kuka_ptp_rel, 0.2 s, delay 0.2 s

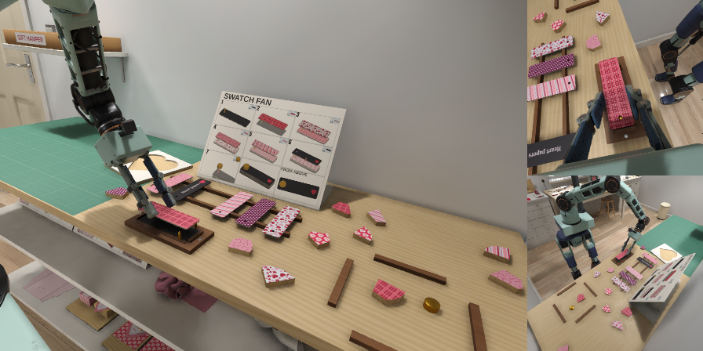R joints -43 62 11 80 141 -75 156, 426 268 65, 9 -63 -77, -99 -13 0, 44. Torso joints 410. Camera 70 -263 413, 76 52 -40, 59 -80 7

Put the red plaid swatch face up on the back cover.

PTP_REL {A1 -0.04, A2 0.57, A3 -0.06, A4 -0.29, A5 -0.10, A6 0.24, A7 0.13}
GRIP(35.4)
